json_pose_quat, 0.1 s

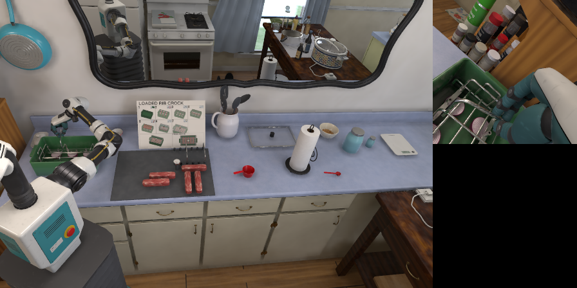R 471 -521 202, 13 11 -99, 76 63 17, 1, tips 14 38 124, 24 54 126, 7 56 125, -10 41 60, -22 41 54. Base. Camera -742 313 1312, 25 -70 -66, -91 -40 7
{"arm": {"position": [0.471, -0.521, 0.202], "rotation": [0.036, 0.423, 0.902, 0.077], "gripper": 0.001, "thumb": [0.014, 0.038, 0.124], "index": [0.024, 0.054, 0.126], "middle": [0.007, 0.056, 0.125], "ring": [-0.010, 0.041, 0.060], "little": [-0.022, 0.041, 0.054]}, "base": [0.000, 0.000, 0.000]}

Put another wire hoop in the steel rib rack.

{"arm": {"position": [0.470, -0.523, 0.202], "rotation": [0.037, 0.423, 0.902, 0.078], "gripper": 0.000, "thumb": [0.015, 0.044, 0.123], "index": [0.023, 0.051, 0.125], "middle": [0.006, 0.053, 0.124], "little": [-0.021, 0.041, 0.054]}, "base": [0.009, 0.008, 0.009]}
